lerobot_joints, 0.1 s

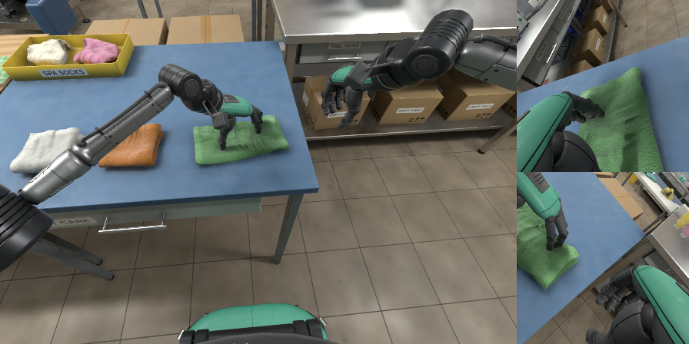R joints 80 69 -74 118 65 -60 33, 512 -207 921, 0 0 -100, 94 35 0, 32, tips 15 23 124, 21 70 125, 4 70 125, -13 70 121, -28 72 109. L joints 59 24 -56 84 61 -61 -14, 562 -1 819, 1 -2 -100, -52 85 -2, 95, tips 15 8 123, 21 -97 126, 5 -106 125, -13 -107 122, -28 -104 102. Torso joints 226. Base. Head -5 47. Camera 139 -6 1265, 57 -5 -82, -8 -100 1
{"right_j1.pos": 79.6, "right_j2.pos": 68.7, "right_j3.pos": -73.8, "right_j4.pos": 118.0, "right_j5.pos": 64.5, "right_j6.pos": -59.8, "right_j7.pos": 32.6, "right_grip.pos": 33, "right_thumb_x.pos": 15.2, "right_thumb_y.pos": 23.2, "right_thumb_z.pos": 124.4, "right_index_x.pos": 20.8, "right_index_y.pos": 69.7, "right_index_z.pos": 125.2, "right_middle_x.pos": 3.8, "right_middle_y.pos": 69.9, "right_middle_z.pos": 125.1, "right_ring_x.pos": -12.8, "right_ring_y.pos": 70.3, "right_ring_z.pos": 121.3, "right_little_x.pos": -27.6, "right_little_y.pos": 72.3, "right_little_z.pos": 109.0, "left_j1.pos": 58.6, "left_j2.pos": 24.3, "left_j3.pos": -56.2, "left_j4.pos": 84.3, "left_j5.pos": 61.4, "left_j6.pos": -61.5, "left_j7.pos": -14.1, "left_grip.pos": 99, "left_thumb_x.pos": 14.8, "left_thumb_y.pos": 8.0, "left_thumb_z.pos": 122.9, "left_index_x.pos": 20.8, "left_index_y.pos": -97.4, "left_index_z.pos": 126.3, "left_middle_x.pos": 4.6, "left_middle_y.pos": -105.7, "left_middle_z.pos": 124.9, "left_ring_x.pos": -12.7, "left_ring_y.pos": -106.8, "left_ring_z.pos": 121.5, "left_little_x.pos": -28.1, "left_little_y.pos": -104.4, "left_little_z.pos": 102.2, "t1.pos": 226.4, "forward.pos": 0.0, "left.pos": 0.0, "turn_left.pos": 0.0, "pan.pos": -4.6, "tilt.pos": 47.0}

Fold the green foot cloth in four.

{"right_j1.pos": 79.6, "right_j2.pos": 68.6, "right_j3.pos": -73.9, "right_j4.pos": 117.9, "right_j5.pos": 64.5, "right_j6.pos": -59.9, "right_j7.pos": 32.5, "right_grip.pos": 33, "right_thumb_x.pos": 15.5, "right_thumb_y.pos": 22.6, "right_thumb_z.pos": 124.3, "right_index_x.pos": 20.8, "right_index_y.pos": 69.6, "right_index_z.pos": 125.2, "right_middle_x.pos": 3.8, "right_middle_y.pos": 69.8, "right_middle_z.pos": 125.1, "right_ring_x.pos": -12.9, "right_ring_y.pos": 70.1, "right_ring_z.pos": 122.1, "right_little_x.pos": -27.5, "right_little_y.pos": 72.4, "right_little_z.pos": 108.9, "left_j1.pos": 57.0, "left_j2.pos": 25.4, "left_j3.pos": -56.3, "left_j4.pos": 87.7, "left_j5.pos": 54.5, "left_j6.pos": -60.9, "left_j7.pos": -3.5, "left_grip.pos": 98, "left_thumb_x.pos": 15.7, "left_thumb_y.pos": 7.4, "left_thumb_z.pos": 123.2, "left_index_x.pos": 20.7, "left_index_y.pos": -95.3, "left_index_z.pos": 126.7, "left_middle_x.pos": 4.2, "left_middle_y.pos": -106.0, "left_middle_z.pos": 124.9, "left_ring_x.pos": -12.7, "left_ring_y.pos": -106.9, "left_ring_z.pos": 121.5, "left_little_x.pos": -28.0, "left_little_y.pos": -104.5, "left_little_z.pos": 102.3, "t1.pos": 226.3, "forward.pos": 0.0, "left.pos": 0.0, "turn_left.pos": 0.0, "pan.pos": -4.6, "tilt.pos": 47.0}
